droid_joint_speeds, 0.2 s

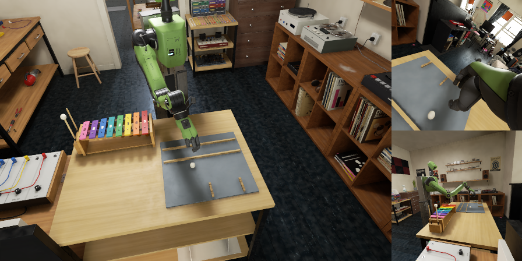R joints 45 -4 81 -89 0, 684 -115 203, 2 5 -100, 100 4 2, 40, tips 15 19 124, 24 74 125, 6 74 125, -10 40 66. Torso joints 724. Base. Camera 1397 -360 981, -69 26 -68, 38 93 -3

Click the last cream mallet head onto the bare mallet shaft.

[-0.35, -0.01, -0.06, 0.37, -0.16, 0.58, 0.000, 0.000, 0.000, 0.000, 0.000, 0.000, 0.000, 0.000, 0.000, 0.000, 0.000, 0.000, 0.000, 0.000, 0.000, 0.00]
